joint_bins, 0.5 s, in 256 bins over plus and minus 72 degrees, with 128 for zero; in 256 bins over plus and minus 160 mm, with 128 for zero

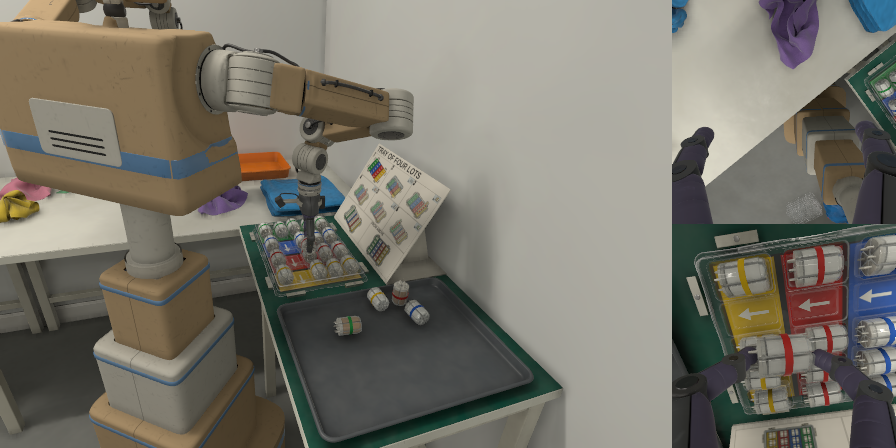R joints 74 51 -107 128 -71 -27 135, 245 -297 93, 2 1 -100, 88 48 3, 47, tips 0 -32 146, 0 32 146. L joints 125 24 -111 91 -84 31 -117, 414 229 373, 0 0 -100, 0 -100 0, 126, tips 0 75 146, 0 -74 147. Torso joints 610. Base. Camera -631 -662 634, 85 28 -45, 34 -94 5

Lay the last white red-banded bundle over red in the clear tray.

134 103 121 113 132 134 122 66 128 128 128 128 128 128 128 128 128 128 128 128 128 255 128 128 128 128 128 128 128 128 128 128
